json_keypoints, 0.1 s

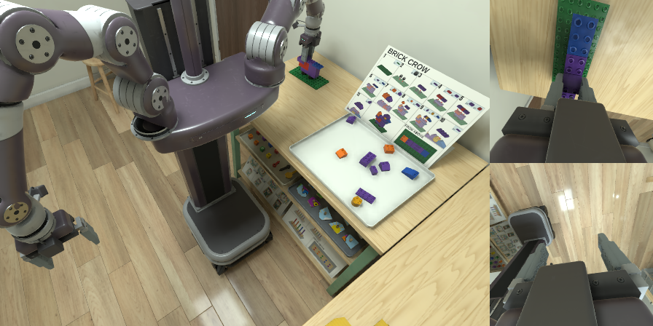R 237 -498 237, 0 0 -100, 0 -100 0, 94. L -202 648 98, 0 0 -100, 10 -100 0, 31. Base. Camera 654 -273 866, -51 32 -80, 55 83 -2
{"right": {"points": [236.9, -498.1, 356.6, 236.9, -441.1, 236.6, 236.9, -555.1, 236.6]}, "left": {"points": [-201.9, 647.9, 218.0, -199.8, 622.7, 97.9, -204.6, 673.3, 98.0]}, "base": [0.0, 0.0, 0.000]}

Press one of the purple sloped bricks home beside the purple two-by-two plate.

{"right": {"points": [237.2, -498.5, 356.5, 237.0, -441.4, 236.5, 237.1, -555.4, 236.4]}, "left": {"points": [-201.5, 647.9, 218.0, -198.7, 616.6, 98.1, -204.7, 679.2, 98.0]}}
